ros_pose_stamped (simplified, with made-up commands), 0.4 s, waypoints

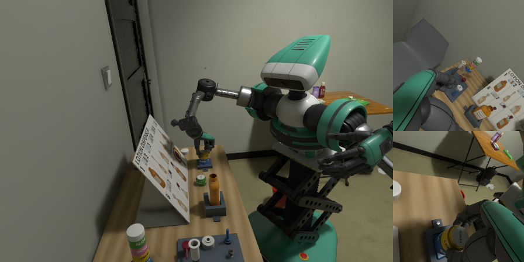R 463 -202 67, 0 -1 -100, -93 -36 1, 38, tips 16 22 124, 24 74 125, 6 75 125, -10 40 64, -21 39 58. L 398 339 305, 35 -87 -35, -88 -43 21, 96, tips 15 12 123, 21 -106 124, 4 -106 125, -13 -107 122, -28 -104 102. Base. Camera 950 651 623, -43 -80 -41, -86 50 -6
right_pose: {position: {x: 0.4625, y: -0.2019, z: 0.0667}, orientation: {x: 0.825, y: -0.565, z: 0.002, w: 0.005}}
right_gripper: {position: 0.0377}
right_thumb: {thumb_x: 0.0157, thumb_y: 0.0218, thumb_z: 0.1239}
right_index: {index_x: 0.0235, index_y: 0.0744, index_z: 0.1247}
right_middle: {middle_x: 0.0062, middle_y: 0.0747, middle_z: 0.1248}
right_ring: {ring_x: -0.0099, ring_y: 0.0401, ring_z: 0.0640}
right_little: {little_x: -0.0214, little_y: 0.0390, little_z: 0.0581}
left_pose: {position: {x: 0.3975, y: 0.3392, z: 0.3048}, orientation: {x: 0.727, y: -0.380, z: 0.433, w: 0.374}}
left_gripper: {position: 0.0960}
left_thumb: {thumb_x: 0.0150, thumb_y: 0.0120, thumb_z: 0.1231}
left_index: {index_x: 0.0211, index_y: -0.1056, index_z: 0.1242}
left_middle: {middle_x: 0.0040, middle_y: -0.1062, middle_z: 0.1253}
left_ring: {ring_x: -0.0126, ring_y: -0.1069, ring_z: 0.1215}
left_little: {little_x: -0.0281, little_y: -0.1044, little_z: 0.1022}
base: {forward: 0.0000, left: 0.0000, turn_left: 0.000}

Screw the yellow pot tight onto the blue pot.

right_pose: {position: {x: 0.4630, y: -0.2022, z: 0.0664}, orientation: {x: 0.789, y: -0.615, z: 0.001, w: 0.005}}
right_gripper: {position: 0.0227}
right_thumb: {thumb_x: 0.0166, thumb_y: 0.0454, thumb_z: 0.1178}
right_index: {index_x: 0.0227, index_y: 0.0611, index_z: 0.1227}
right_middle: {middle_x: 0.0057, middle_y: 0.0606, middle_z: 0.1207}
right_ring: {ring_x: -0.0099, ring_y: 0.0400, ring_z: 0.0600}
right_little: {little_x: -0.0204, little_y: 0.0400, little_z: 0.0551}
left_pose: {position: {x: 0.3974, y: 0.3389, z: 0.3051}, orientation: {x: 0.727, y: -0.380, z: 0.433, w: 0.374}}
base: {forward: -0.0004, left: 0.0000, turn_left: 0.000}
